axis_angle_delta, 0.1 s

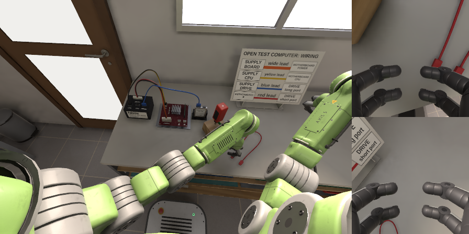R 526 -577 1097, 30 -44 -85, -82 -57 0, 32, tips 19 -24 131, 18 24 131, -18 24 130, -18 -24 130. L 416 -223 898, 0 0 -100, -39 -92 0, 24, tips 18 20 131, 18 -20 131, -18 -19 130, -18 20 130. Base. Camera 106 0 1589, 58 6 -81, 9 -100 0

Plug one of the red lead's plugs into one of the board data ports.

right position: 0.0 0.1 0.1; rotation: -1.00 0.03 0.05 0.1; gripper: 3.2; thumb: 0.0 0.0 0.1; index: 0.0 0.0 0.0; middle: 0.0 0.0 0.0; ring: 0.0 0.0 0.0
left position: 0.0 0.1 0.0; rotation: -0.98 0.09 0.20 0.1; thumb: 0.0 0.0 0.0; index: 0.0 0.0 0.0; middle: 0.0 0.0 0.0; ring: 0.0 0.0 0.0
base: 0.2 -3.6 0.0
